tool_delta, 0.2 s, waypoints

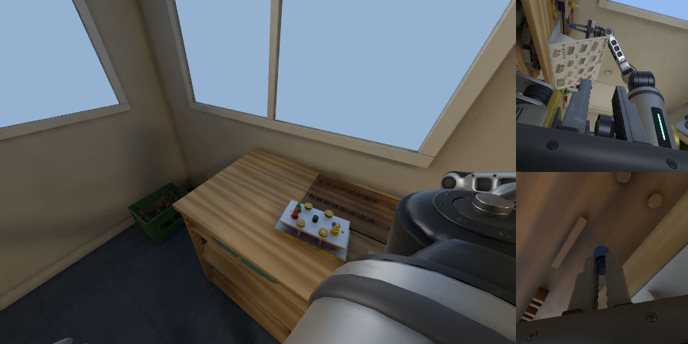R 507 483 325, 0 100 0, 23 0 -97, 10. L -251 325 40, 92 0 40, 0 -100 -1, 25. Base. Camera 1326, 0 59 81, 100 0 0

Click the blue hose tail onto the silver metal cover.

R478488468500500500490 L500500500499500500500 B500500500
